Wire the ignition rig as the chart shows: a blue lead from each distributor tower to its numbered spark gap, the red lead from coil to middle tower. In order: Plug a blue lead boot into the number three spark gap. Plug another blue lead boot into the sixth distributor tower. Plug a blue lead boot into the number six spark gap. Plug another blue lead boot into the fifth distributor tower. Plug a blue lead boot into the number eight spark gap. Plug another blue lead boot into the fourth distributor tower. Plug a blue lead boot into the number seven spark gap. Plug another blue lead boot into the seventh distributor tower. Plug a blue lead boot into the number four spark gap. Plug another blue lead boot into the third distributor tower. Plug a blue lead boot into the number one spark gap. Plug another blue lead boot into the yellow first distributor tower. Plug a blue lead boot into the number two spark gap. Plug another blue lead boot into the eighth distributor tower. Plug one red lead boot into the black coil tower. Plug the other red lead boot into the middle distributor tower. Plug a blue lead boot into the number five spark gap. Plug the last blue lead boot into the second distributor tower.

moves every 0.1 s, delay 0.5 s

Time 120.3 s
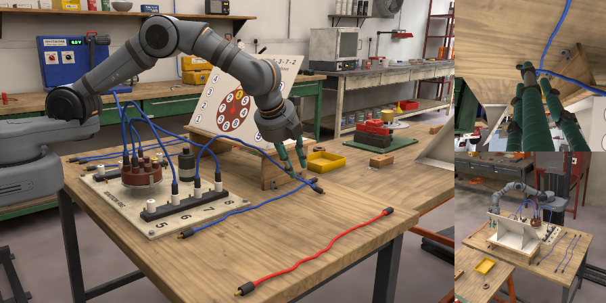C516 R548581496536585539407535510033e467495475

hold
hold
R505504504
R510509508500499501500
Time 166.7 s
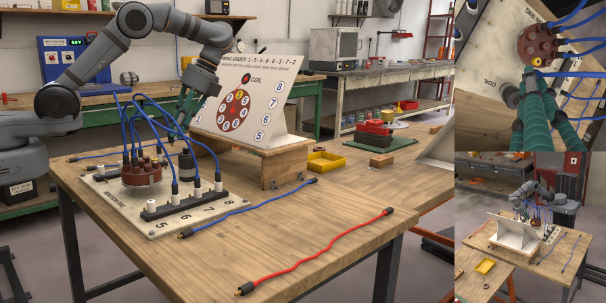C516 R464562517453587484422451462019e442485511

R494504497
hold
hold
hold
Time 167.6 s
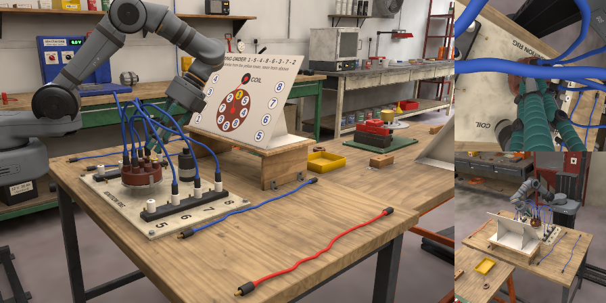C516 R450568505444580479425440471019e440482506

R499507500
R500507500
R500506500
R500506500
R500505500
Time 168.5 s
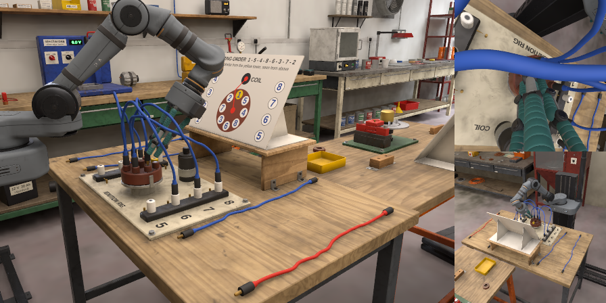C516 R450572506444580479425440471019e441483507

hold
R500505500
R500509500
R500510500
R500510500
R500511500
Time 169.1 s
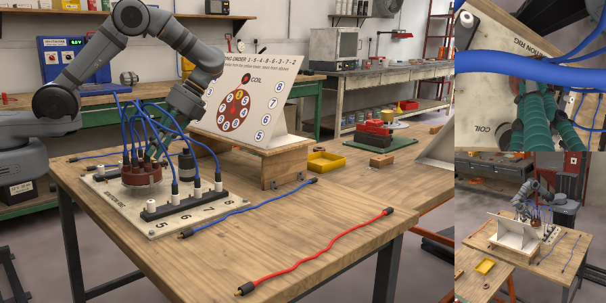C516 R450573506444580479425440471019e442483507

R500509500
R501510500
hold
hold
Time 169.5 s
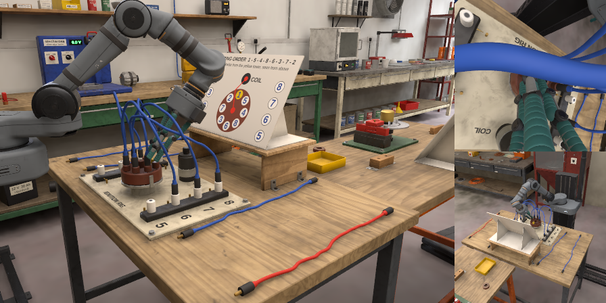C516 R450575506444580479426440471019e443484507

hold
hold
hold
hold
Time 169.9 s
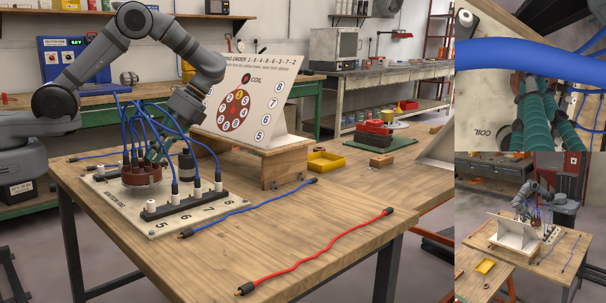C516 R449575506443579478426439471019e444485507

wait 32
R501510500502500497500
R501510500502500496500
R501508500
R501506500501499497510
R501506500501499498507
hold
hold
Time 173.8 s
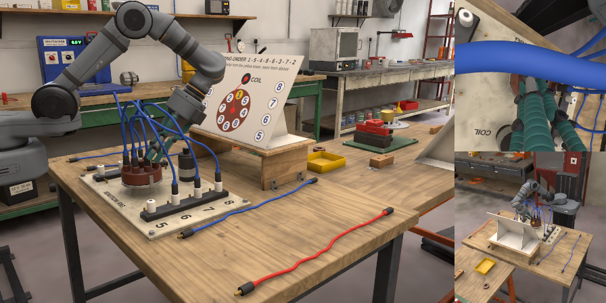C516 R449575506443580479426440471019e444485507

hold
hold
hold
R500500500
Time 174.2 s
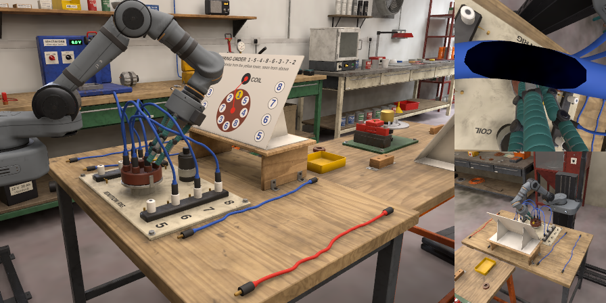C516 R450577506445581479425441470026e443484507

R501498500
R504493501500500499500
R509487503500500498510
R516477506501500498500
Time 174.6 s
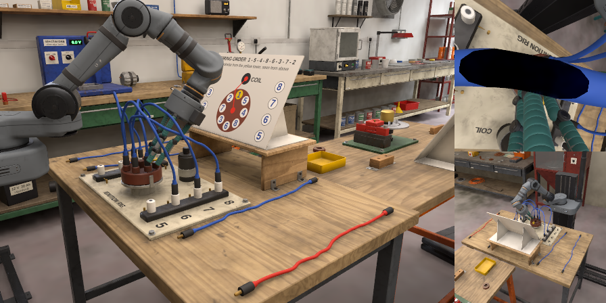C516 R450577506446581480424442470026e442484507

R521467510502499497500
R522459517506494495500
R518454525511487492500
R508458531514480489500
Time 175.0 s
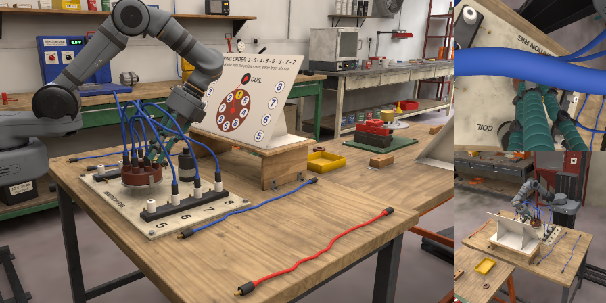C516 R451574506447582480424443470026e442483507

R500463534516476488500
R497466535516473488500
R495468535515472488500
R492472536514471489500
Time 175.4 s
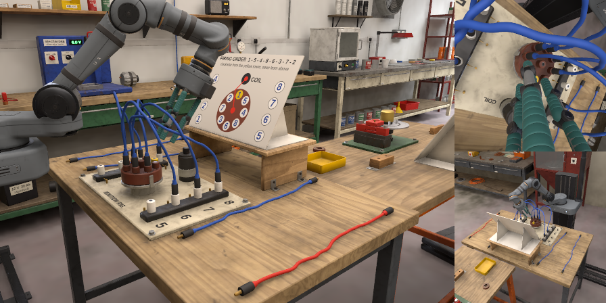C516 R460559512454587483422451461036e440481507

R488474537512470490500e473490497
R482479538510469493500
R478483538510468495500
R473488541509468498500
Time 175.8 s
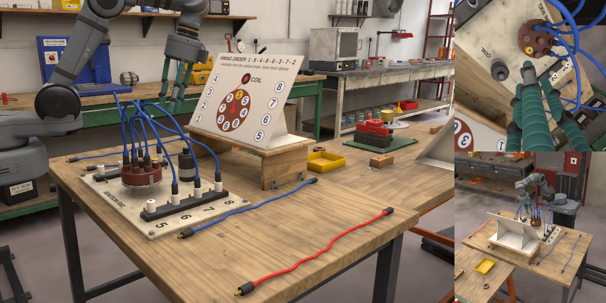C516 R460542527476597491437478426036e426472508

R468493541508467500500
R465498540507467502500
R464503537507468503500
R464509534506467505500
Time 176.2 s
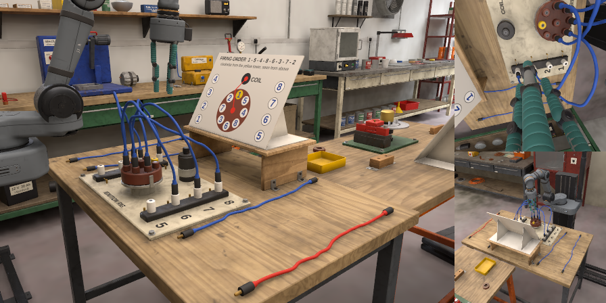C516 R454532543490600501477499403036e414467508

R466515530505467505500
R468521526504467506500
R470527520503467507500
R472534515502468508500
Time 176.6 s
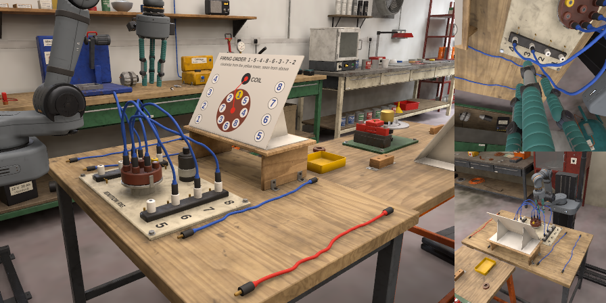C516 R439529561488599508527511404036e408466512

R474539511501468510500
R476543508501468511500
R477546506502469512500
R477547504503469514500
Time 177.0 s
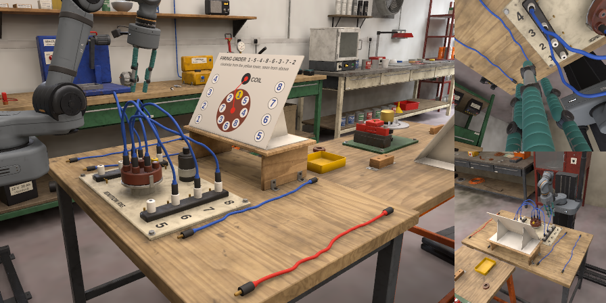C516 R424537573476597505569521430036e408468520

R478547503503470515500
R477548504504471516500
R478546504505473517500
R481540503506477516500
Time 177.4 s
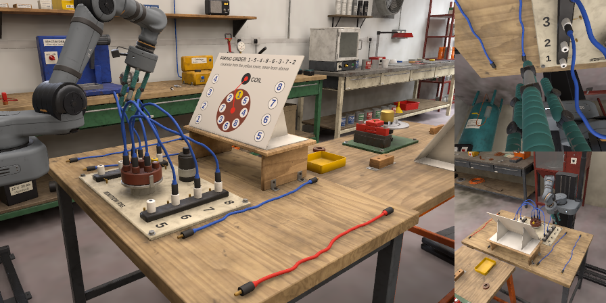C516 R413555577462592490589534471036e411473532

R486532503506482513500
R489523502505487509500
R492515501503492506500
R496507501502496503500
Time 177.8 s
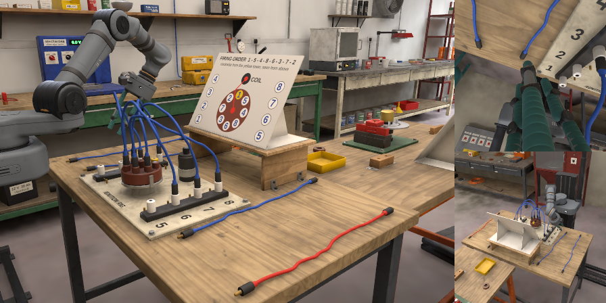C516 R403576579448581473582556513036e416486549

hold
hold
hold
R495504495499500500500
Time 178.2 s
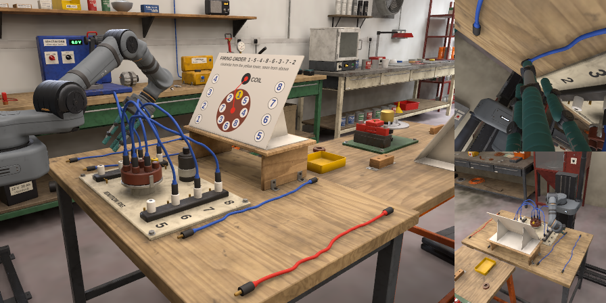C516 R396589579442573464564568536036e419500561

R489508490499500501500
R485512486
R482514483499500501500
R482515484499500501500
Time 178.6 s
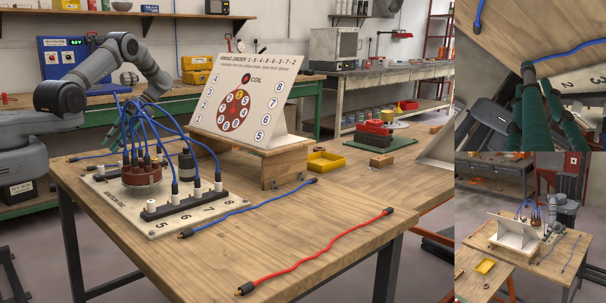C516 R396590580441572464562569538036e419502562

R484515488e495504496
R487513491
R490510493
R493507496500500501500
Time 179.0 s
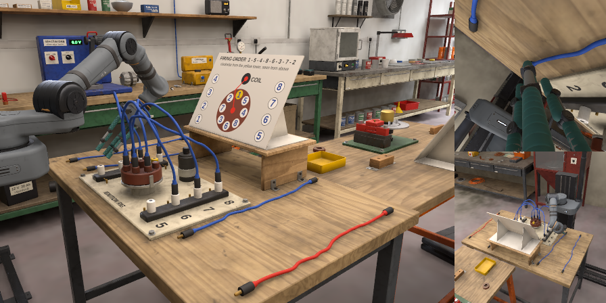C516 R391594575440571463561570537036e418502561

R496505498500500501464
R499503499
R499501499
hold
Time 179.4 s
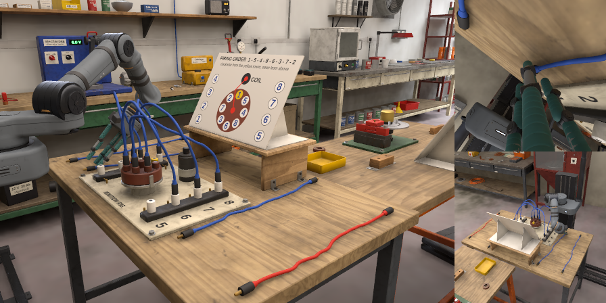C516 R384600569440570462560571537036e415503560

hold
hold
hold
hold
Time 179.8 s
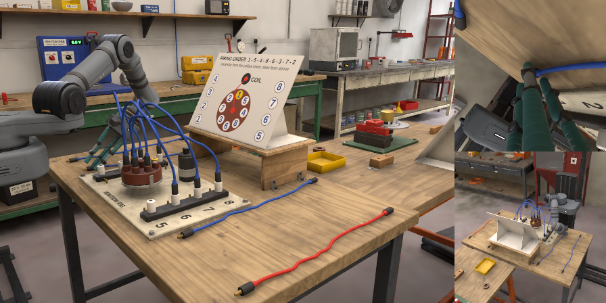C516 R382602568439570462560572537028e415504561

hold
R500497500
R500494500
R500491500
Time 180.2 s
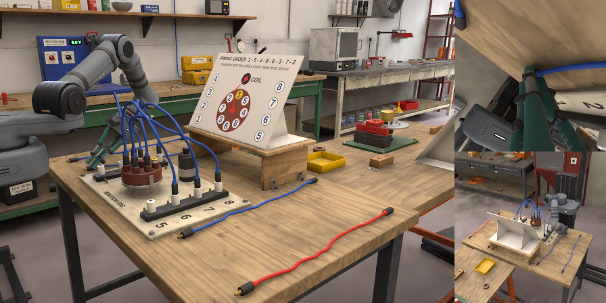C516 R382602568439570462560571537019e415504561

R500488499
R500484499
R500482500
R499484500
R499488500
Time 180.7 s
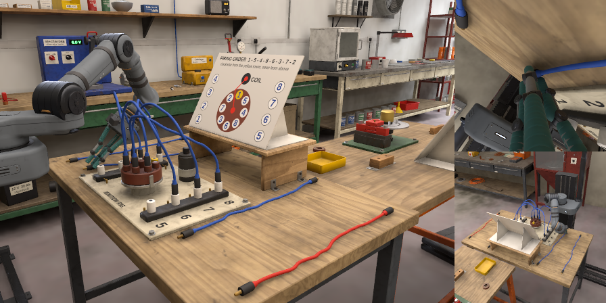C516 R382601568439570463560571537019e415503560

hold
R500499500
R500500500
hold
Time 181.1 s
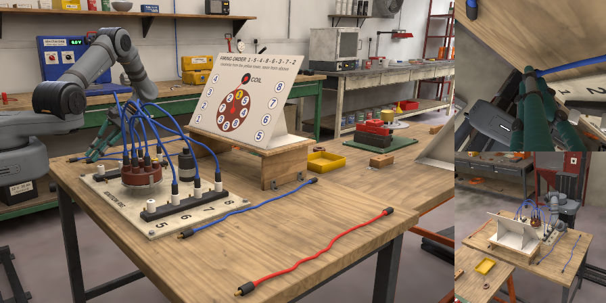C516 R382594568439570463560571537019e414498558

hold
hold
hold
hold
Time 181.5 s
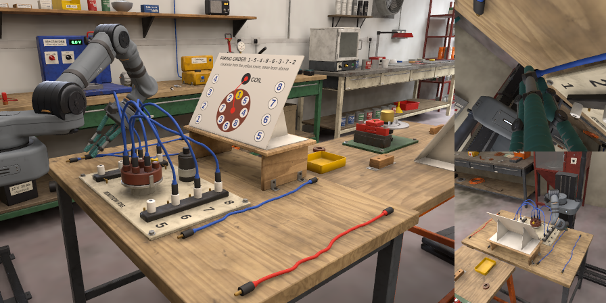C516 R382591568439570462560571537019e413496557

hold
hold
hold
hold
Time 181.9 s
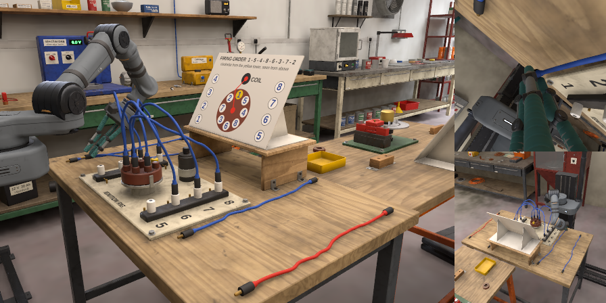C516 R382591568439570462560571537019e413496557

hold
hold
hold
hold
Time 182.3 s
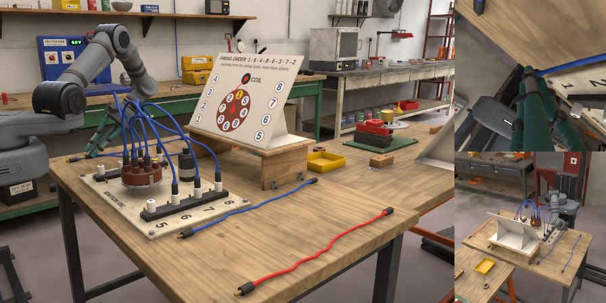C516 R382591568439570462560571537019e413496557

hold
hold
hold
hold
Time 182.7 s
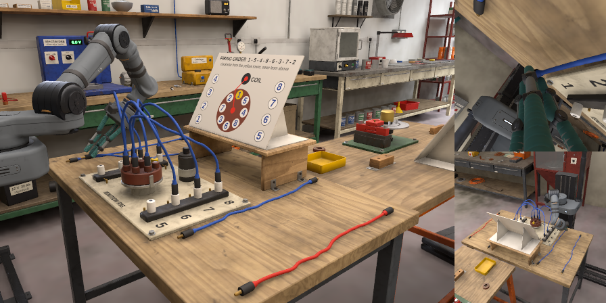C516 R382591568439570462560571537019e413496557

hold
hold
hold
hold
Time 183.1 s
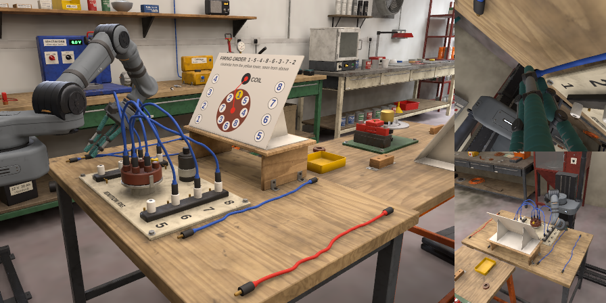C516 R382591568439570462560571537019e413496557

hold
R495499496496503493500
R490497492492507486500
R486495488489510480500
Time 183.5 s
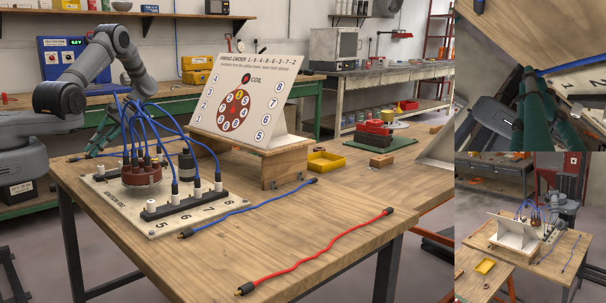C516 R382591568439570462560571537019e413496557

R486495486488511476500
R488494486488512474500
R491492486489514474500
R495491486490515474500
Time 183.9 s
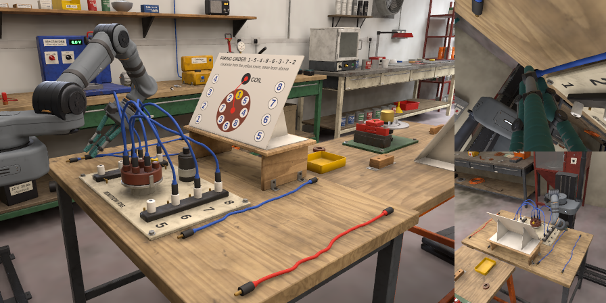C516 R381591568441571462563570534019e412495556

R500491486491515473500
R504490487492515473500
R507489488493515473500
R511488488494515472500
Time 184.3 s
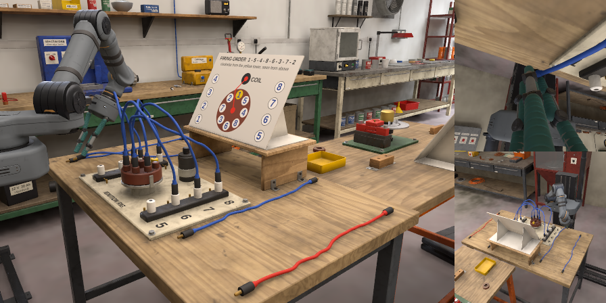C516 R376589562462582457588547511019e399485552

R515487488496515472500
R518486489498515471500
R520486489499514471500
R521486489500514471500
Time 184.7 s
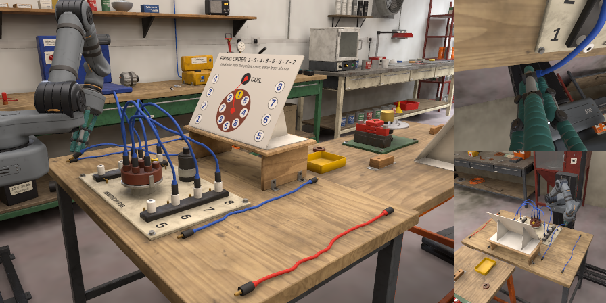C516 R376584556487587453599508486019e388478548

R522486489501514471500
R523489487502512471500e490505501
R522495486503510474500
R519507486502507483500
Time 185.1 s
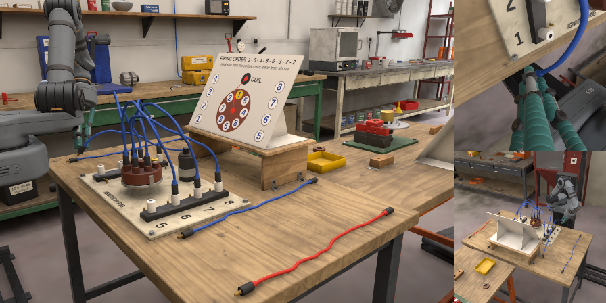C516 R382579551512585449587466465019e382475546

R514518487501503493500
R508519492500501498500
R502513496
R500506499
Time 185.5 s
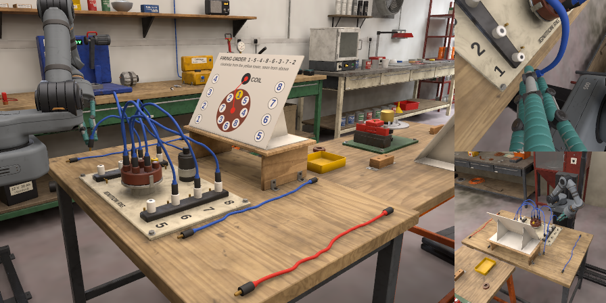C516 R391573546537575446557436449019e377475546

R500502500
hold
hold
hold
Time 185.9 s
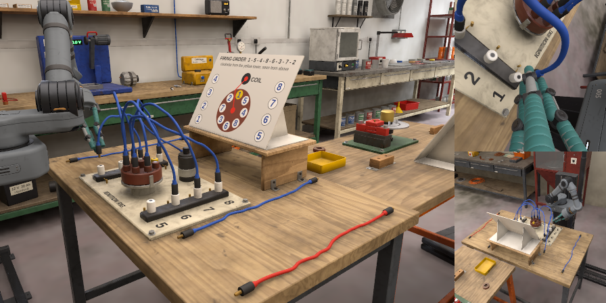C516 R398578541545569444542428445019e376479548

R499501501
R499503501
R500505501
R500507501
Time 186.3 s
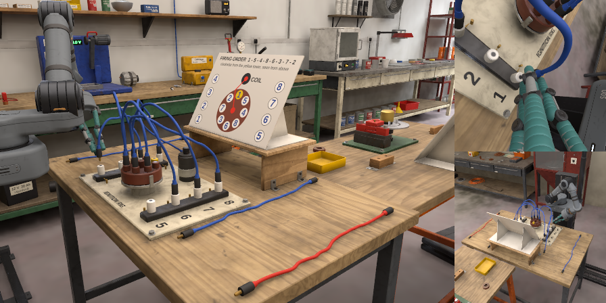C516 R398580541545570445542429444019e376480549

R500507500
R500506500
R500506500
R500506501
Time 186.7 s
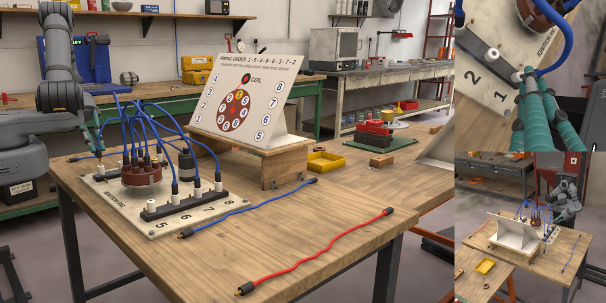C516 R398581541545570445542428444019e376480549

hold
hold
hold
hold
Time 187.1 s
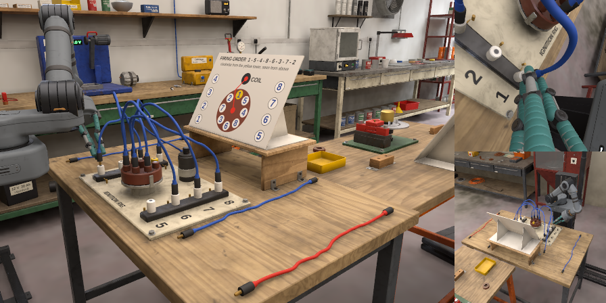C516 R398584541545570444542428444019e375482551

R500505501
R500509501502500501500
R500510501
R500510501
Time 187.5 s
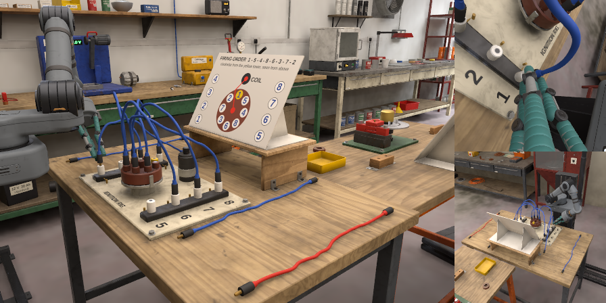C516 R398585541545570444542428445019e375483552

R500510501
R500509501
hold
R500509501
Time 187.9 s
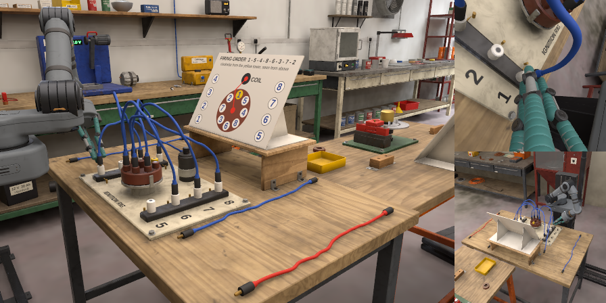C516 R398586541545570444542428444019e375484553

hold
hold
hold
hold
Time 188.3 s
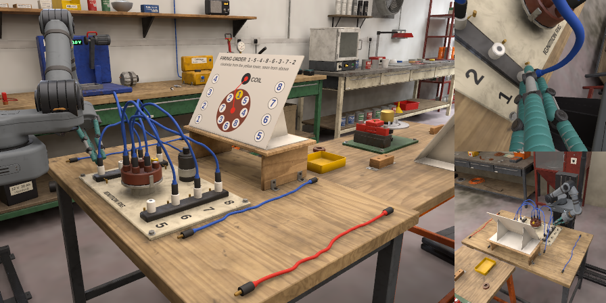C516 R398588541546569444541428445019e374486554

hold
hold
hold
hold
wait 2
